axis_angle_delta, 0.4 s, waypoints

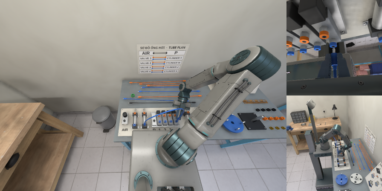R 269 -105 101, -71 18 -68, -24 -97 0, 12. Base. Head 0 54. Camera -3 150 759, 58 0 -81, 0 -100 0

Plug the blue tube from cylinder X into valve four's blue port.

position: 0.0 0.0 -0.9; rotation: 0.05 1.00 0.02 0.4; gripper: 0.0
base: 0.0 0.0 0.0
